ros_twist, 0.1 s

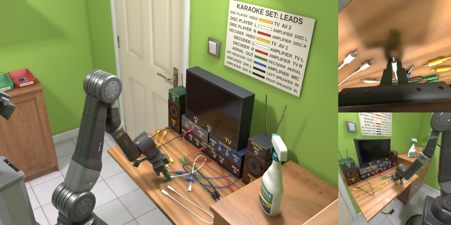R 496 -79 818, 35 -29 -89, 63 77 0, 11. Base. Camera -393 -850 1822, 66 57 -49, 65 -76 -1

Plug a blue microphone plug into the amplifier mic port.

twist: {linear: {x: 0.000, y: 0.000, z: 0.000}, angular: {x: 0.00, y: 0.00, z: 0.00}}
gripper: {position: 0.023}
cmd_vel: {linear: {x: 0.000, y: 0.000}, angular: {z: 0.00}}
